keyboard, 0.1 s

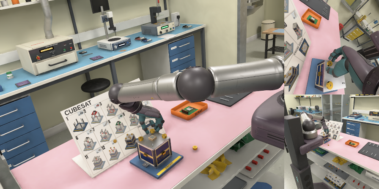R -42 596 959, 1 100 -1, 93 0 37, 27, tips 15 26 124, 24 68 125, 6 68 126, -10 40 66, -22 39 60. Base. Camera 1585, -6 41 91, 99 14 0

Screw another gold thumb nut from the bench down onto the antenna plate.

> x1 thumb 0 1 0 index 0 -1 0 middle 0 -1 1
